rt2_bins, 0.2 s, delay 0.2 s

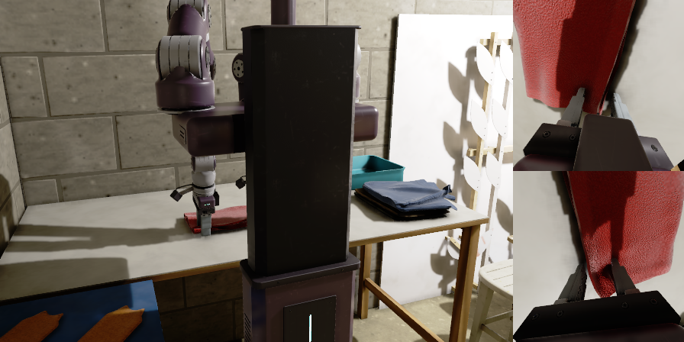R 315 -95 820, 20 0 -98, 98 0 20, 46. L 318 111 820, 18 1 -98, -98 0 -18, 49. Base. Camera -912 366 1342, 91 -32 -27, -34 -94 -2

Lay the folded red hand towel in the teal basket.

0 128 128 127 128 128 128 137 128 128 128 128 127 128 142 128 128 128
